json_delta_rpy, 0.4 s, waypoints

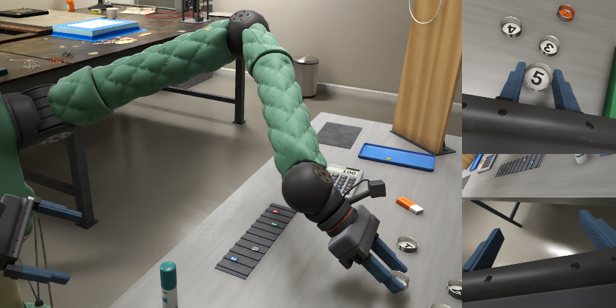R 523 71 74, 41 78 -47, 71 -59 -37, 110. L 936 445 42, 76 25 -60, 32 -95 0, 39. Camera 1156 -172 540, -64 64 -42, 70 71 1

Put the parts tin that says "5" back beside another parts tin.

{"right": {"position": {"x": -0.3, "y": -0.3, "z": 0.3}, "rotation": {"roll": 0.1, "pitch": -0.1, "yaw": 0.0}}, "left": {"position": {"x": 0.2, "y": -1.9, "z": -26.2}, "rotation": {"roll": 0.0, "pitch": -0.1, "yaw": -0.1}, "grip": 0.26}}
